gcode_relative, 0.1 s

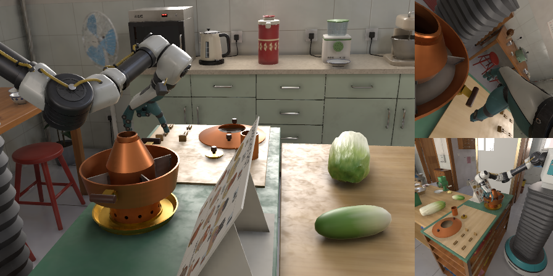R 397 -402 176, 20 7 -98, -37 93 -1, 96, tips 15 -9 124, 24 102 125, 7 104 125, -10 40 66, -21 39 59. Base. Camera -470 -1127 567, 80 48 -36, 50 -86 -4

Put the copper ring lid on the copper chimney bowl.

G91 G1 X1.4 Y-0.8 Z2.3 A-0.1 B0.5 C-3.7 S70.8
M100 (index) 0.0 -0.9 0.9
M100 (middle) 0.0 -2.6 0.9
